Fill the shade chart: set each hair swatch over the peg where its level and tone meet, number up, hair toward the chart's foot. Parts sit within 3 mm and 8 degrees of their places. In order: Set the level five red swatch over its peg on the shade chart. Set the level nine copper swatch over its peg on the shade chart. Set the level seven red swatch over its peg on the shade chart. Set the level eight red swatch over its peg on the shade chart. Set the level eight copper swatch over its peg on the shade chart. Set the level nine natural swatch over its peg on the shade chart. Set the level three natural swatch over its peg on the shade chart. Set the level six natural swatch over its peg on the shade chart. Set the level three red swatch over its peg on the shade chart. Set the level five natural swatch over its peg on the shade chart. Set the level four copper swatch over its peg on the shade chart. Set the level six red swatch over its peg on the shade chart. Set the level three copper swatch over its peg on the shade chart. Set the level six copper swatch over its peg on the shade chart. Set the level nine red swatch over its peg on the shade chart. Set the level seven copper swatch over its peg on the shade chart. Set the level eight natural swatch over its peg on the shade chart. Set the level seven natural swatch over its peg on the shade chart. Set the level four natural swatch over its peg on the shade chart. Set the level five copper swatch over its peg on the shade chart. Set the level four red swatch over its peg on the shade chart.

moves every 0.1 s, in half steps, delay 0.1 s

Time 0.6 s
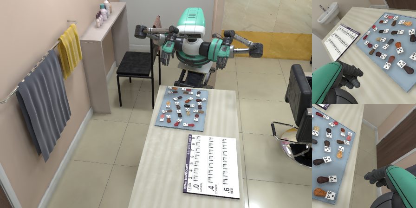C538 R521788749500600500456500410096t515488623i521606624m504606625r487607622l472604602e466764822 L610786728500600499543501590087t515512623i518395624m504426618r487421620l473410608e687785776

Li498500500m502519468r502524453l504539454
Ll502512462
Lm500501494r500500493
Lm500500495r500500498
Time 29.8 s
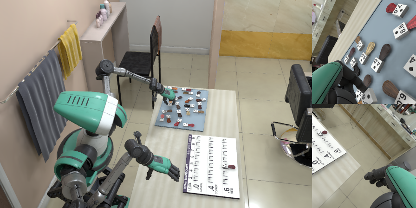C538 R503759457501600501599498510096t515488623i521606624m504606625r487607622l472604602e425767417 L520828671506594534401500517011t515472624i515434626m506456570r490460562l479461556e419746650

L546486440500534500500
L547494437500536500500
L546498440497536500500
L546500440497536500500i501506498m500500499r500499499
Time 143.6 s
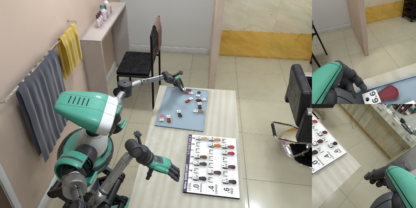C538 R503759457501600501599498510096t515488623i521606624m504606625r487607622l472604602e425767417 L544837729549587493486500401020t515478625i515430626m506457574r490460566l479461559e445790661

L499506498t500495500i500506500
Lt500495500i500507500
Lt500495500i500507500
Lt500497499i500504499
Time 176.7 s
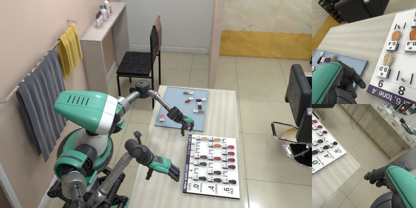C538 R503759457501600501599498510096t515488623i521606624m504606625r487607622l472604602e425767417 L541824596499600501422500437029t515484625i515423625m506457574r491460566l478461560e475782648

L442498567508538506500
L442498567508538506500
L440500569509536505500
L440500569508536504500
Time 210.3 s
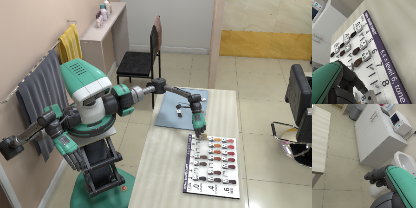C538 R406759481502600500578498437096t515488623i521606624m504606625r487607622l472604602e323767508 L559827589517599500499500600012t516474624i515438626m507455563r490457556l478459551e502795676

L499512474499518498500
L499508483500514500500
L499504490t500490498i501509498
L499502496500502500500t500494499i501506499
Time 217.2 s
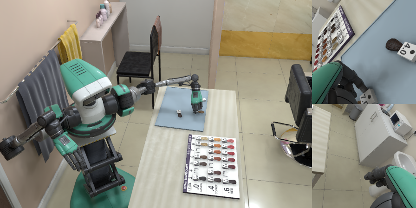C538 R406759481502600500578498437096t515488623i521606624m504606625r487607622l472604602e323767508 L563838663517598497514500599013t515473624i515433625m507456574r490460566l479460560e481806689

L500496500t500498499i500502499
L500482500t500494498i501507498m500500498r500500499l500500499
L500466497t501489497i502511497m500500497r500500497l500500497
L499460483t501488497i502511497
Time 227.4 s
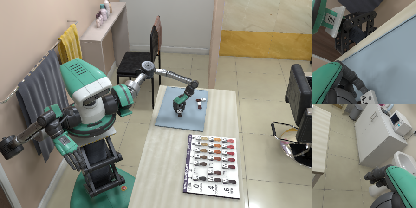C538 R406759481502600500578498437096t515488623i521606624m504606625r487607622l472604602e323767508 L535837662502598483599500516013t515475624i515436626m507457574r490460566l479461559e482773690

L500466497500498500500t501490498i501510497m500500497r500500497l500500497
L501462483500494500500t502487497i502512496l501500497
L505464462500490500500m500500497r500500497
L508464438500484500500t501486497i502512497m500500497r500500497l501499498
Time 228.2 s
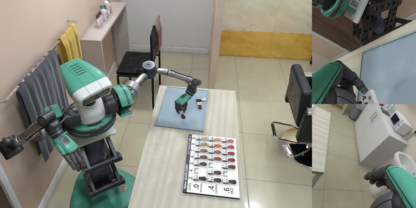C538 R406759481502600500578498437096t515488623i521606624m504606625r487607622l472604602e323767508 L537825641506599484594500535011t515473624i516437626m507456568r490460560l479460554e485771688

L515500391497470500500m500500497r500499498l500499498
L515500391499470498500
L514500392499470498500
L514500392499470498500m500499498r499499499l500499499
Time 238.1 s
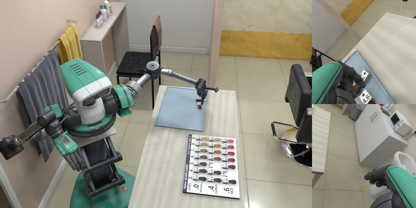C538 R406760481502600500578498437096t515488623i521606624m504606625r487607622l472604602e323767508 L577825676497600501469500405030t515484624i515422625m506456574r490460566l479460560e491770684

L510510562500464497500
L509516558500466497500
L508522550500472497500
L506522545500476497500
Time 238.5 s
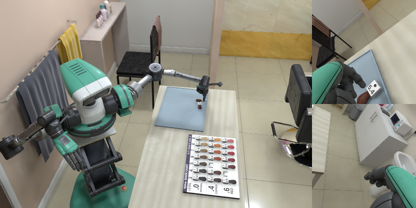C538 R406759481502600500578498437096t515488623i521606624m504606625r487607622l472604602e323767508 L580828688499600500496500400030t515484624i515422625m506456574r490460566l479460560e495771681

L504516533502482499500
L502512521502488499500
L502508512502492499500
L502502506
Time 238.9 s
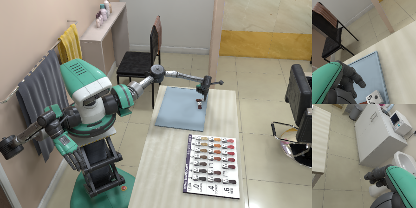C538 R406759481502600500578498437096t515488623i521606624m504606625r487607622l472604602e323767508 L581831695500600500508500400030t515484624i515422625m506456574r490460566l479460560e498773679

hold
L500500500500500500500
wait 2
L499514498500498500500t500498500i500502500
L499526498500496500500t500496500i500504500
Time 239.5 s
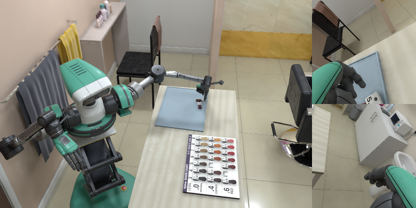C538 R406759481502600500578498437096t515488623i521606624m504606625r487607622l472604602e323767508 L581832695500600500509500400030t515484624i515422625m506456574r490460566l479460560e498774679

L500526500t500496500
L500518500t500496500i500504500
L500510500t500497500i500503500
L500502500t500497500i500503500
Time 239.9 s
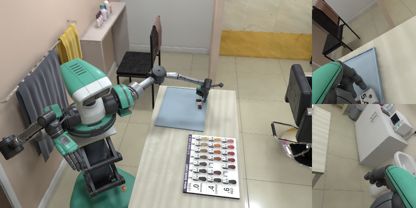C538 R406759481502600500578498437096t515488623i521606624m504606625r487607622l472604602e323767508 L581837695500600500511500401023t515480624i515427625m506456574r490460566l479460560e499775678

Lt500497500i500503500
Lt500497500i500503500
Lt500497500i500503500
Lt499497500i499503500
Lt499497500i499503500
L500496500t500497500i500503500
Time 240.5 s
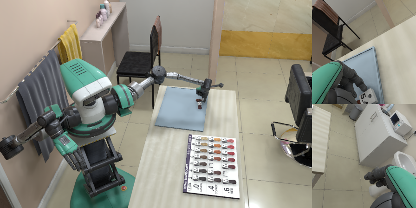C538 R406759481502600500578498437096t515488623i521606624m504606625r487607622l472604602e323767508 L581837695500600500511500401017t515475624i516431625m506456574r490460566l479460560e499775678

L500482500t500496500i500504500
L499466498i500504500
L498466488500508500500t500499500i500501500
L498474476500516500500t500497499i500504499
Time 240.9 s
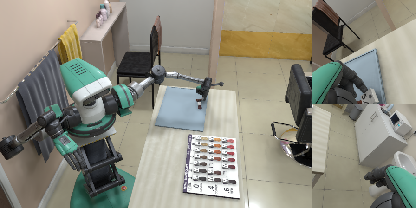C538 R406759481502600500578498437096t515488623i521606624m504606625r487607622l472604602e323767508 L581833695500600500511500401012t515472624i515433625m506456574r490460566l479461560e499774678

L499474462500524500500t501492498i501508498m500500497r500500497l500500498
L499472452500530500500t501488497i502512497
L498474444500536500500m500500497r500500497l501500497
L497480447498534501500t501487497i502512497m500500497r500500497
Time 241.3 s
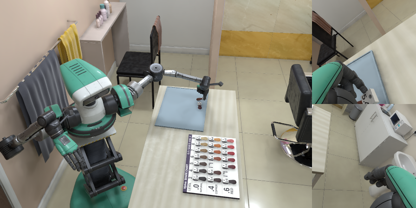C538 R406759481502600500578498437096t515488623i521606624m504606625r487607622l472604602e323766508 L580827687500600500494500400011t515471624i515435625m506456572r490460564l479460558e495771681

L499488467498522501500i501511497m500500497r500500497l501500498
Lm500500497r500500497l500500498
Lm500500497r500500497l500500498
L500500500t500495499i500505499m500500497l500500498
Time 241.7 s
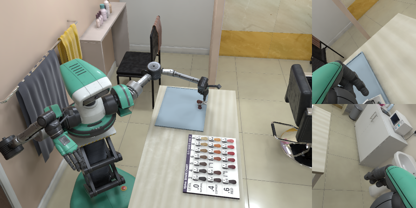C538 R406759481502600500578498437096t515488623i521606624m504606625r487607622l472604602e323766508 L580825680500600500477500403000t516462622i517444623m506456568r490460561l479460555e493770682

Lt499508503i498493503m500500507r500499506l500501505
Lt499505503i499495503
Lt499502502i499498502
Lt500497501i500503501
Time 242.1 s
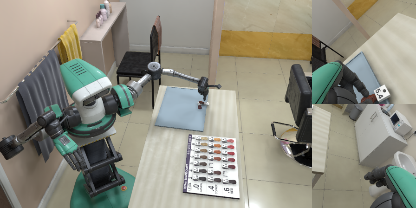C538 R406759481502600500578498437096t515488623i521606624m504606625r487607622l472604602e323767508 L580825680500600500477500403000t515464624i516441625m506457572r491460564l479461558e493770682

Lt500495500i501504500
Lt500495500i501505500
Lt500501500i500502500
L511504509t500509500i499492500
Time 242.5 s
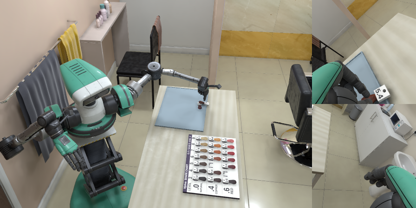C538 R406759481502600500578498437096t515488623i521606624m504606625r487607622l472604602e323767508 L580825680500600500477500403000t515460624i516445626m506456574r491460566l479461560e493770682

L525512521500502500500t500515500i499486500
L524512519t500518500i499482500
L512508511t500517500i499484500
Lt500511500
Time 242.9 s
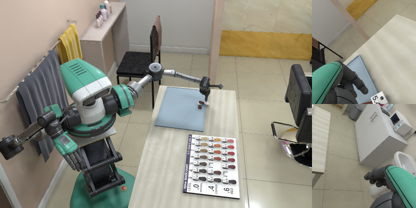C538 R406759481502600500578498437096t515488623i521606624m504606625r487607622l472604602e323767508 L584827683499600500476500403013t515473625i516433626m506456574r491460566l479461560e495771681

hold
hold
hold
hold
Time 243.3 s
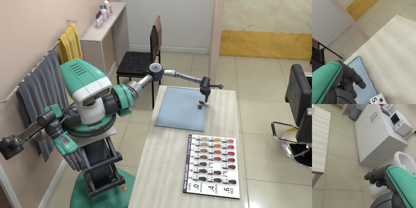C538 R406759481502600500578498437096t515488623i521606624m504606625r487607622l472604602e323767508 L584827683500600500476500403029t515484624i515423626m506456574r491460566l479461560e496771681

hold
hold
L500500503
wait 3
L503504497503498510500
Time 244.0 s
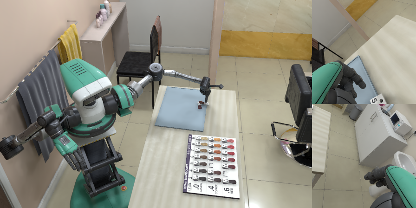C538 R406759481502600500578498437096t515488623i521606624m504606625r487607622l472604602e323767508 L584827683500600500476500403029t515484624i515423626m506456574r491460566l479461560e495771681

L509510495505498519500
L510516494504498520500
L506514495504498517500
L503508497503498510500
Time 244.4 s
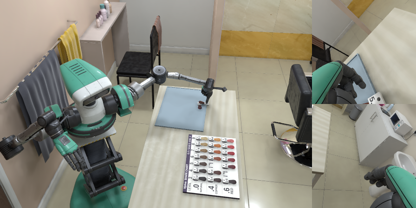C538 R406760481502600500578498437096t515488623i521606624m504606625r487607622l472604602e323767508 L585830682487599503478500402029t515484624i515423626m506456574r491460566l479461560e501773676

L500502500501500504500
L500500500
L500500500500500500500
hold
hold
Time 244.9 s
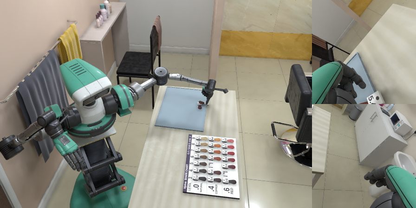C538 R406759481502600500578498437096t515488623i521606624m504606625r487607622l472604602e323766508 L585830682484599504478500402029t515484624i515423626m506456574r491460566l479461560e504775673

L500516500t500497500i500502500
L497532500t501492499i501507499m500500499r500500499l500499499
L497530500501500502500t500496500i500503500m500501500r499500500l500499500
L500518500t500497500i500503500m499500500
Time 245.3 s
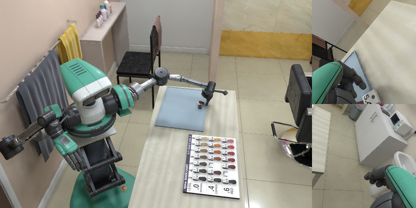C538 R406759481502600500578498437096t515488623i521606624m504606625r487607622l472604602e323767508 L585835682483599504478500402023t515479624i515427625m506456574r490460565l479461559e504775673

L500508500t500493499i500507499m500500498r500500499l500500499
L500502500t500501500i500501500m500499500r500500501l500501500
Li500499500m500500501
Lr500500501
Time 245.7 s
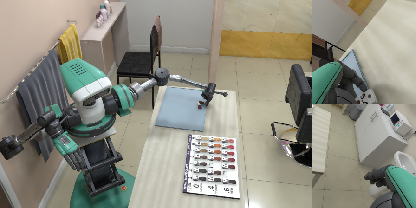C538 R406759481502600500578498437096t515488623i521606624m504606625r487607622l472604602e323767508 L585836682483598504478500402018t515476624i515430625m506456573r490460566l478461559e504776672

Lt500498500i500503500m500500501
Lt500495500i500505500
hold
Lt500496500i500505500
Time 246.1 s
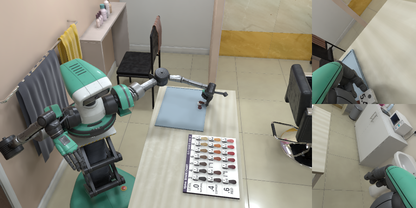C538 R406759481502600500578498437096t515488623i521606624m504606625r487607622l472604602e323767508 L585836682483598504478500402017t515475624i515431625m506457574r490460566l478461559e505776672

Lt500496500i500505500
Li500505500
Lt499500500i500502500
Lt500495499i500506498m500500499r500500499l501499499
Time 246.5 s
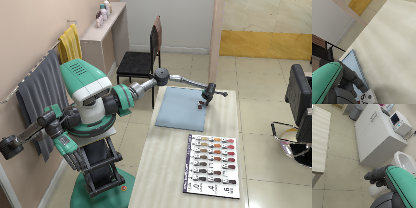C538 R406759481502600500578498437096t515488623i521606624m504606625r487607622l472604602e323767508 L585836682483598504478500402013t515473624i515435626m506457574r490460566l478461559e505776672

Lt501490497i501510496m500500497r500500497l501499498
Lt502487496i502512496l501500497
L500496500t501487497i502511497m500500497r500500497l501500497
L500480500t501487497i502512497m500500497r500500497
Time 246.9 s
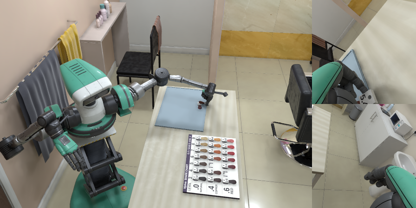C538 R406759481502600500578498437096t515488623i521606624m504606625r487607622l472604602e323767508 L585836682483598504478500402011t515472624i516436625m506456572r490460564l479461557e505776672

L498466501m500500497r500500497l500500498
L498476501m500500497r500500497l500500498
hold
Lm500500497r500499497l500499498
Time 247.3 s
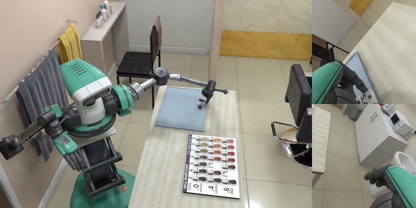C538 R406759481502600500578498437096t515488623i521606624m504606625r487607622l472604602e323766508 L585832682483598504478500402011t515472624i516436625m506456568r490460560l479461554e504775673

L500500500
L500496497m500500497r500499497l500499498
L500490487500508500500
L498484473499516498500m500499498r499499498l500499499
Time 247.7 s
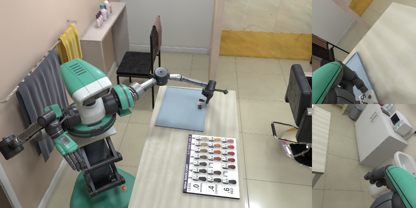C538 R406759481502600500578498437096t515488623i521606624m504606625r487607622l472604602e323767508 L585831682483598504478500403011t515472624i516436625m506456565r490459557l479460552e504775673

L495476460499524498500
L494472450499532498500
L494476443499536498500
L495482439499536498500
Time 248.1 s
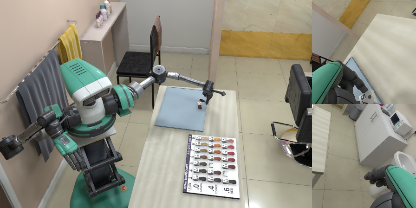C538 R406759481502600500578498437096t515488623i521606624m504606625r487607622l472604602e323766508 L584826673485599507458500409011t515472624i516436625m506455564r490458556l478459551e501772676

L495490439499538498500
L494496440497538500500
L494500437496538498500
L495500439496538498500
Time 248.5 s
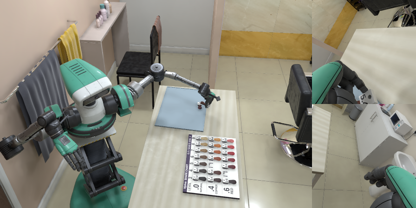C538 R406759481502600500578499437096t515488623i521606624m504606625r487607622l472604602e323766508 L583825659489599510434500425011t515472624i516436625m506455564r490458556l478459551e498770678

L494500440497538500500
L494500440497538500500
L494498440499538498500e495508507
L494498440499538498500
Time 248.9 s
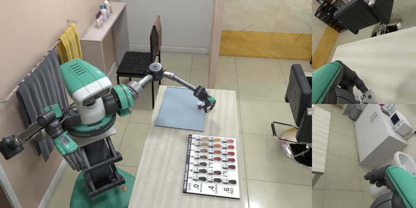C538 R406759481502600500578498437096t515488623i521606624m504606625r487607622l472604602e323766508 L582825646493599511415500447011t515472624i516436625m506455564r490458556l478459551e496770679

L494500440497538500500
L495500439494538500500
L495500439496538498500
L494500440497538500500
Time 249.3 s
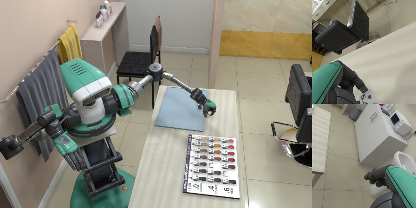C538 R406759481502600500578498437096t515488623i521606624m504606625r487607622l472604602e323766508 L581825632497599511404500473011t515472624i516436625m506455564r490458556l478459551e496771680

L494498440497538500500
L495498439497538500500
L494500440497538500500
L495500441496538501500
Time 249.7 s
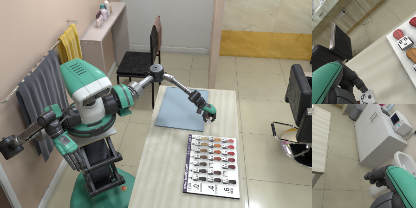C538 R406759481502600500578498437096t515488623i521606624m504606625r487607622l472604602e323766508 L579825619500599510400500502011t515472624i516436625m506455564r490458556l478459551e498772679

L495500441496538501500
L497500440497538500500
L497498440497538500500
L494498440496538501500
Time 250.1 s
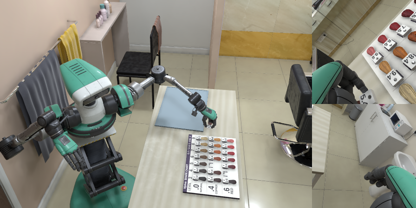C538 R406759481502600500578498437096t515488623i521606624m504606625r487607622l472604602e323766508 L578825606502600508405500530011t515472624i516436625m506455564r490458556l478459551e500774677

L494500440496538501500
L495500441497538500500
L495498441498538501500
L494498440497538503500
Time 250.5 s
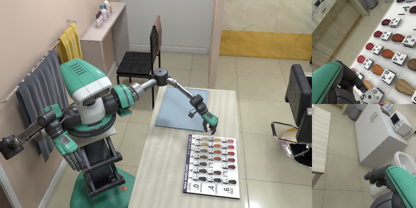C538 R406759481502600500578498437096t515488623i521606624m504606625r487607622l472604602e323766508 L577825592504600506417500556011t515472624i516436625m506455564r490458556l478459551e504776673

L495500439496538501500
L497500440497538500500
L497500440498538501500
L495498441498536501500
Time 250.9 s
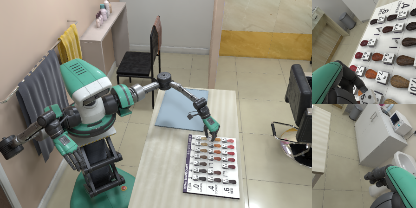C538 R406759481502600500578498437096t515488623i521606624m504606625r487607622l472604602e323766508 L576825579504600503437500578011t515472624i516436625m506455564r490458556l478459551e510780666

L495498441498536501500
L497498440497538503500
L495500439497538503500
L495500439498538501500
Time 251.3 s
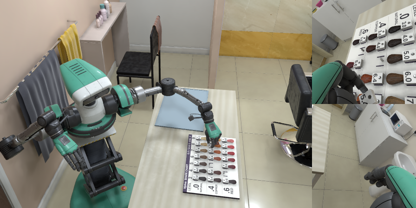C538 R406759481502600500578498437096t515488623i521606624m504606625r487607622l472604602e323766508 L575825566502600501462500592011t515472624i516436625m506455564r490458556l478459551e515784656

L497502440498538501500
L495504441498538501500
L496508443498536501500
L496514446500534500500e513510429
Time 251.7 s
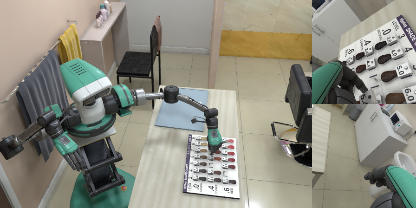C538 R406759481502600500578498437096t515488623i521606624m504606625r487607622l472604602e323766508 L573825552501600500490500599011t515472624i516436625m506455564r490458556l478459551e520789642

L496516451500530500500
L498514460500526500500
L498512470500518500500
L499508480500512500500
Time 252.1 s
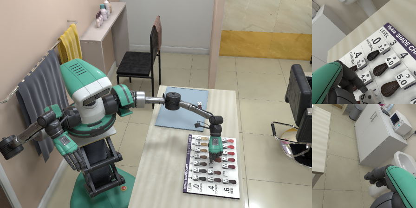C538 R406760481502600500578498437096t515488623i521606624m504606625r487607622l472604602e323767508 L573829542501600500511500599011t515472624i516436625m506455564r490458556l478459551e522791627

L499504490500508500500
L499500496
L499500498
hold
